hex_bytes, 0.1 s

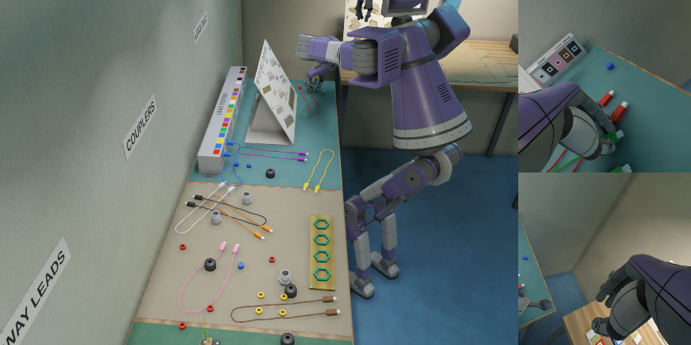R 452 633 1951, 0 100 0, -48 0 88, 22, tips 15 28 124, 24 65 126, 6 66 125, -10 40 66. L 256 949 1901, 0 100 0, 97 0 -26, 8, tips 14 -36 125, 24 -58 126, 6 -60 126, -10 -40 63. Base. Camera 966, 0 60 80, 100 1 0

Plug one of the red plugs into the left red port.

800800800800800800C4E8008008008008008008008008008008008007ED7E27A88007FE7BBFFF8008008008008008008008008008008007EC800800800
